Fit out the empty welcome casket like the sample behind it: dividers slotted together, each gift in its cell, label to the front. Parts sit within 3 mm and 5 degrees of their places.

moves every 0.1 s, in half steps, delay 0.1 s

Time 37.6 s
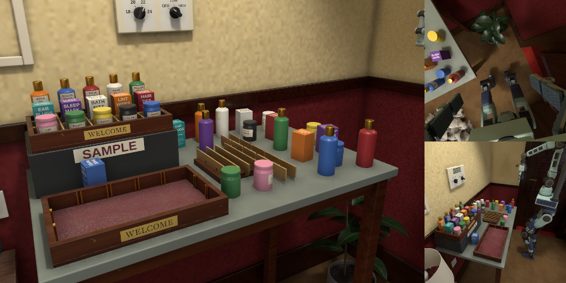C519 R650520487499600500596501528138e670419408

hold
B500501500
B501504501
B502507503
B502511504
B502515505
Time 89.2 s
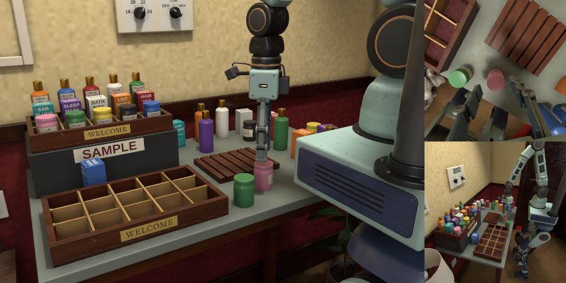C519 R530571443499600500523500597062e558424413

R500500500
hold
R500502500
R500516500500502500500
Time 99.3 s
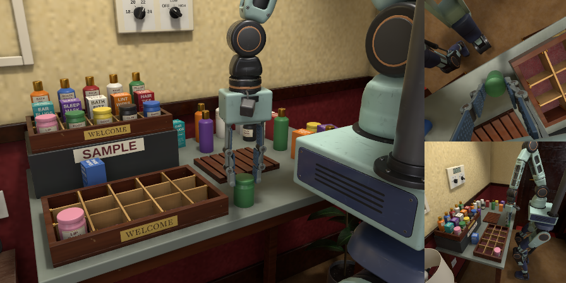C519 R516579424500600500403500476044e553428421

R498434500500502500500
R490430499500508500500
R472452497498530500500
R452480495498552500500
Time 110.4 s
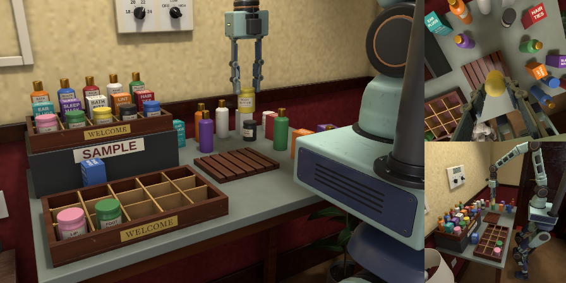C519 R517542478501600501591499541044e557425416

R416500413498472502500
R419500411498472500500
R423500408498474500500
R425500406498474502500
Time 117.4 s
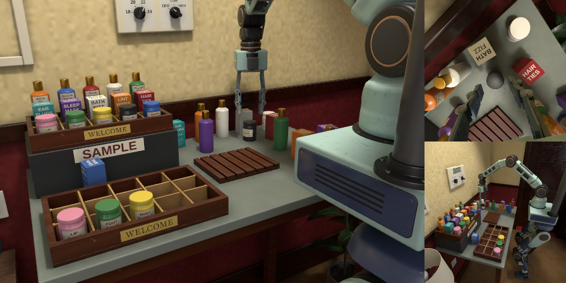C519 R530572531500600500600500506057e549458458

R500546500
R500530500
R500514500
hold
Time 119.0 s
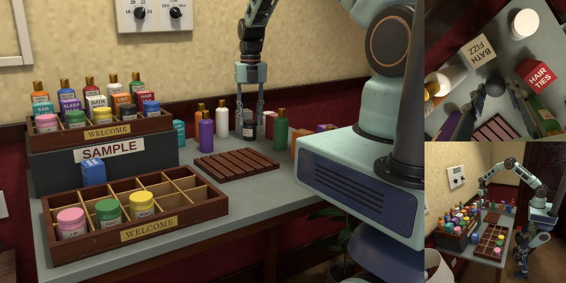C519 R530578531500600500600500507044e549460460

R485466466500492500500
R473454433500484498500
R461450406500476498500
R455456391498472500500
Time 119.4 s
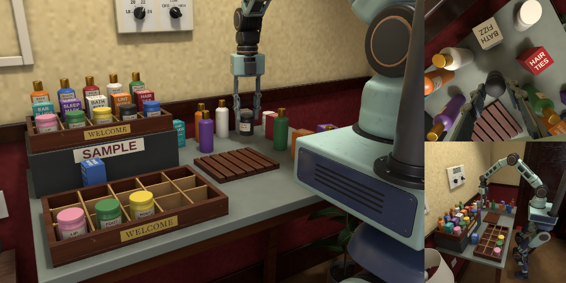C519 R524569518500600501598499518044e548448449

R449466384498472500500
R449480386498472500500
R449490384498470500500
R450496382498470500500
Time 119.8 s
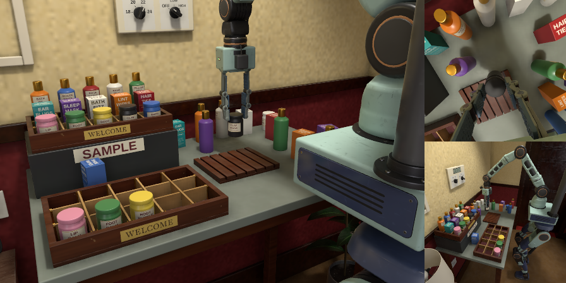C519 R513564492500600501592500540044e547437434

R449498384498472500500
R450500382498472500500
R452500382498470500500
R452500380498470500500
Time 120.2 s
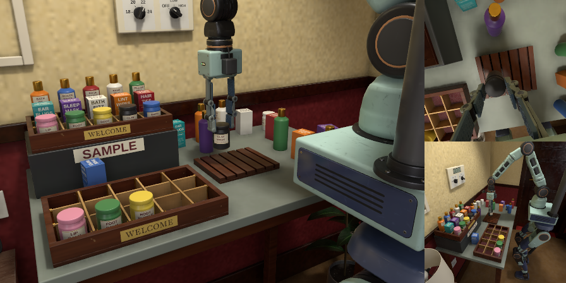C519 R502564466500600501581499559044e546431422

R454500383498472500500
R452500382498472500500
R452500382498470500500
R452500382498470500500
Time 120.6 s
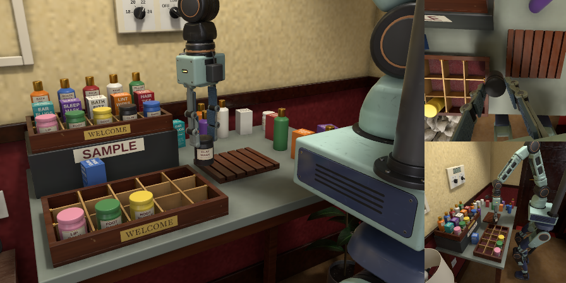C519 R492564440501600501565499576044e543429413

R452500382498472500500
R453504387498472500500
R458508397498476502500
R469508427498482502500
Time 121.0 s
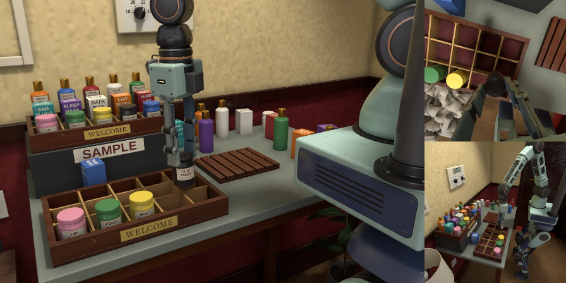C519 R482565415501600500549499587044e538429405

R481508454500488502500
R492504479
R499500494
R500500500498500500500
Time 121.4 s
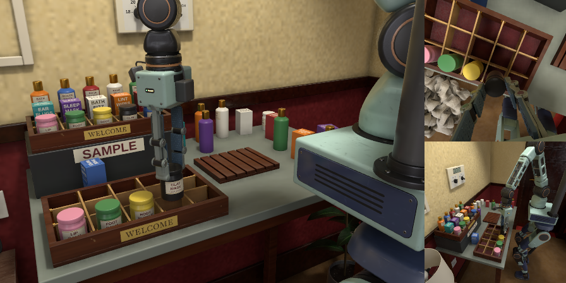C519 R479566409500600500544500590044e537430404

hold
hold
R500514500
R500530500
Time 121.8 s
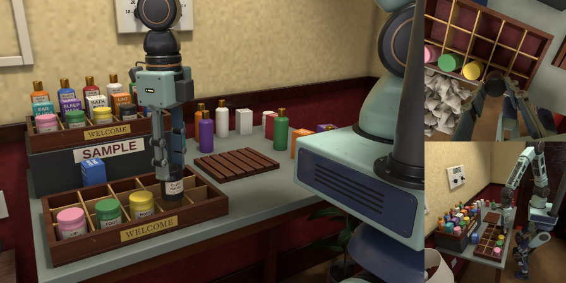C519 R479567409500600500544500590044e535430404

R500540500
R502542500
R502534500
R500522500
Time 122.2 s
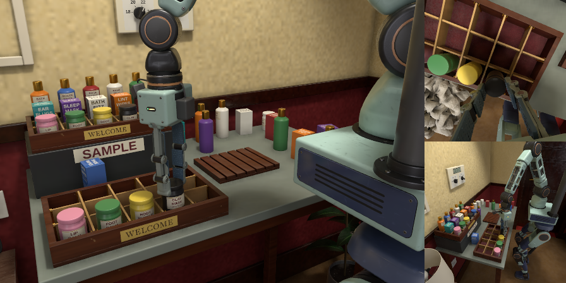C519 R479576409500600500544500590044e530434406

R500512500
R500504500500500500510
R500502500500500500506
hold
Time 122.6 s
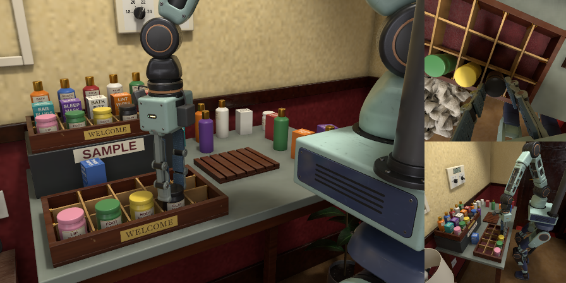C519 R479578409500600500544500590050e528435406

hold
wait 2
R500478500
R502452504
R506420521500510500500
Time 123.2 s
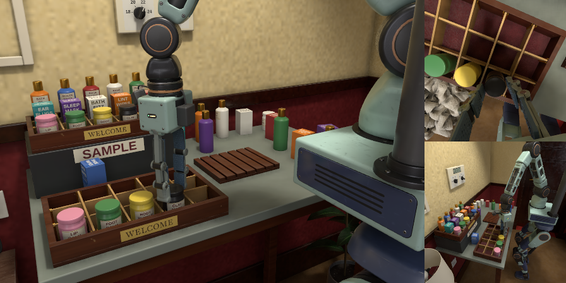C519 R479574409500600500544500590050e532433405

R514404542500522500500
R529420575500540500500
R544450605500558500512
R554478618500568498500
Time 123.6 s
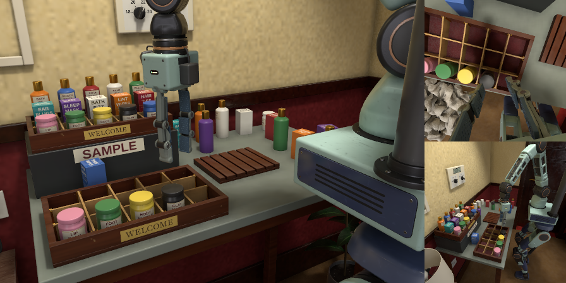C519 R484557421500600500563500578050e546426405

R565494615500572498500
R571500608500574500500
R578500600502576500500
R583500591502574498500
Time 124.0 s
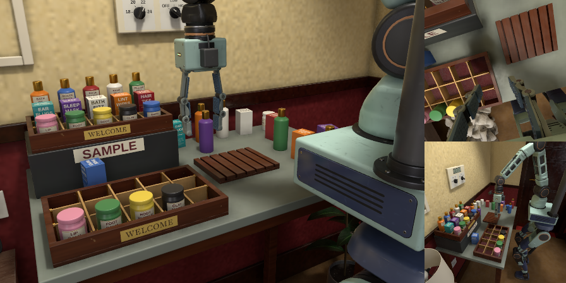C519 R499555446499600499595501532062e551425409

R586500583502572498500
R593500576502572498500
R598500566500572498500
R603500559500572498500
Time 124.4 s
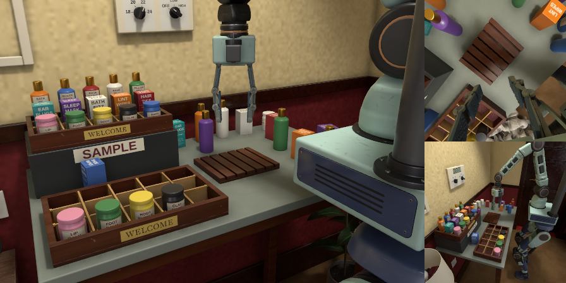C519 R518555464500600500597500477062e556425412

R609500551502574500500
R616500542502574500500
R619500534500572498500
R624500525500572498500
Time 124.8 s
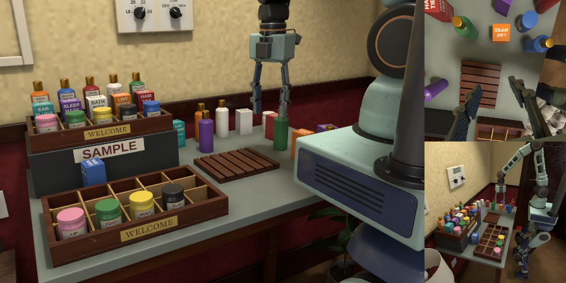C519 R543555474499600500569500428062e561424414

R631500517502572498500
R632500509502568498500
R624502503500564498500
R593510497500546498500
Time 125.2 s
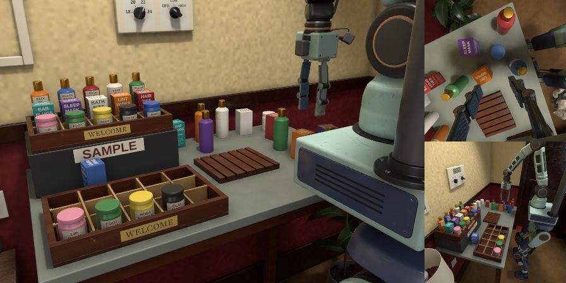C519 R572555477499600500522501402062e567423416

R557520496500528498500
R526530499
R506532501500502498500
R498520500
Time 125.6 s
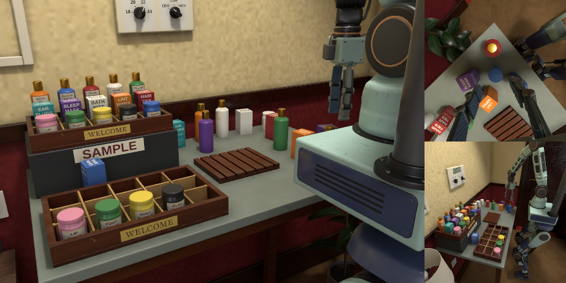C519 R583560477499600500503500400062e567425421

hold
R500500500
hold
R500502500
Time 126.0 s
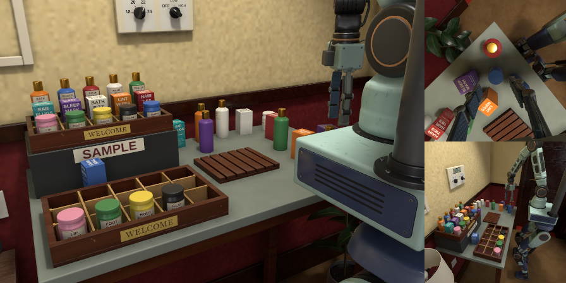C519 R583562477500600500503500400062e567425421

R500514500
R500532500
R500558500
R498576498
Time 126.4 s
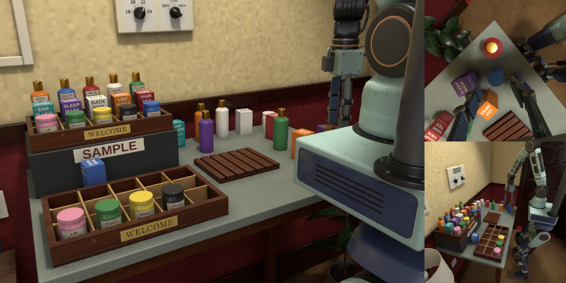C519 R582569477500600500503500400062e566428428

R498566498
R500542498500502500500
R500518500
R500506500
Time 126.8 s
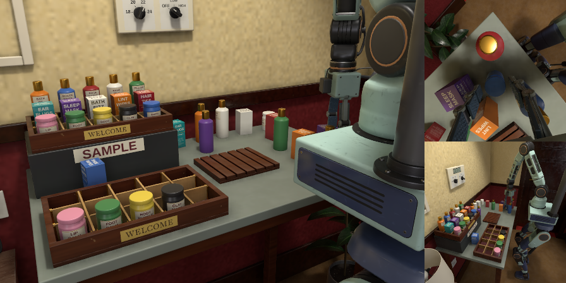C519 R583579477500600500502500400062e565433436

hold
R500500500500500500479
hold
hold
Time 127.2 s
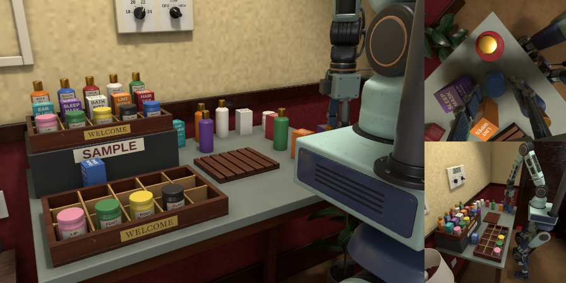C519 R583580477500600500502500400055e565433437

hold
hold
hold
R500500500500500500496
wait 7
R500478500
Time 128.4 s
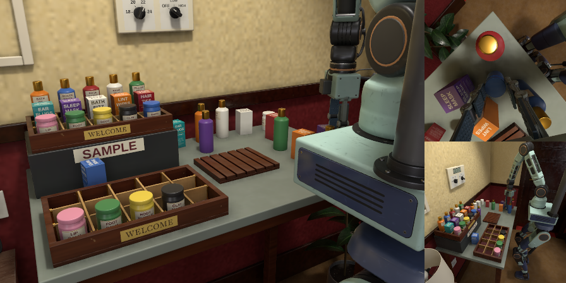C519 R583580477500600500502500400044e565433437

R500452500
R500416498
R496394500500498500500
R480402502498488500500
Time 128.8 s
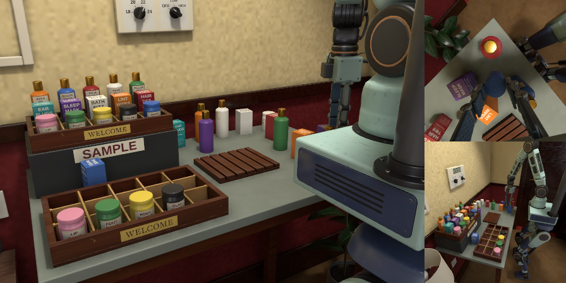C519 R582563477500600501503501400044e566426422

R457426506498472500500
R419458508498448498500
R385486506500428500500
R367498503500416500500
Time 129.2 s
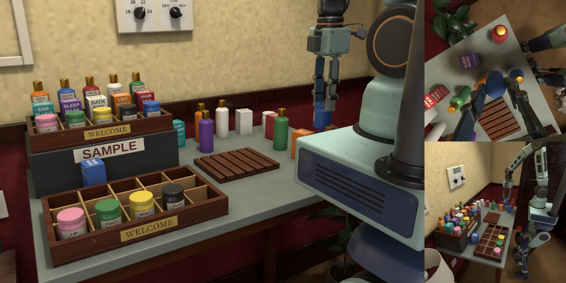C519 R565553478501600500539500408044e566423413

R368500495500410502500
R371498483500408502500
R378500471500408502500
R387500460498408502500
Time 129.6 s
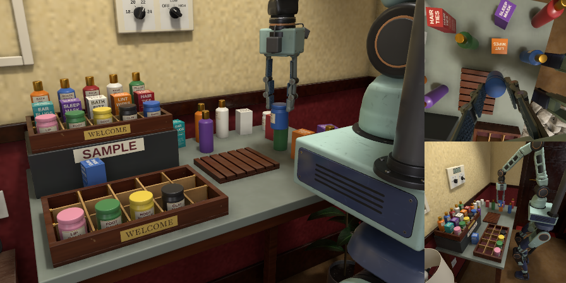C519 R537552474501600500589499455044e560424413

R397500449498408502500
R404498436500410502500
R409498424500408502500
R418500415498410502500
